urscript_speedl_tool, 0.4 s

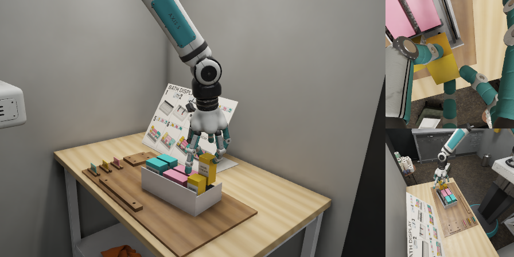R 65 349 811, 11 99 13, 92 -5 -40, 35, tips 0 -27 146, 89 -29 145, 12 18 145, -16 22 147, -89 -29 145. Base. Camera 518, 1 32 95, 100 -4 0

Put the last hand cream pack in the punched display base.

speedl(in_tool([-0.003, -0.011, 0.056, -0.05, 0.00, -0.08]), a=5)
rq_move(223)
set_thumb([0.000, 0.000, 0.000])
set_index([0.000, 0.000, 0.000])
set_middle([0.000, 0.000, 0.000])
set_ring([0.000, 0.000, 0.000])
set_little([0.000, 0.000, 0.000])
set_base([0.000, 0.000, 0.000])
